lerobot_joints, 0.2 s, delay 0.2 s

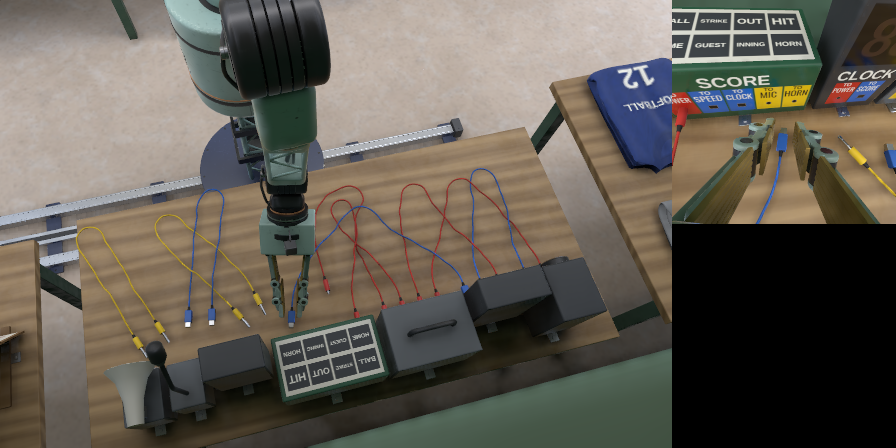R joints 89 62 132 12 -54 5, -11 -734 75, -15 -62 -77, -97 25 -1, 29. Torso joints 286. Base. Camera -7 -1043 1302, 12 37 -92, 97 -25 2
{"j1.pos": 88.7, "j2.pos": 61.9, "j3.pos": 132.3, "j4.pos": 12.0, "j5.pos": -53.8, "j6.pos": 5.0, "grip.pos": 16, "t1.pos": 285.9, "forward.pos": 0.0, "left.pos": 0.0, "turn_left.pos": 0.0}

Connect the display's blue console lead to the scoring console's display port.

{"j1.pos": 88.2, "j2.pos": 65.5, "j3.pos": 130.9, "j4.pos": 13.1, "j5.pos": -56.1, "j6.pos": 5.6, "grip.pos": 16, "t1.pos": 285.9, "forward.pos": 0.0, "left.pos": 0.0, "turn_left.pos": 0.0}
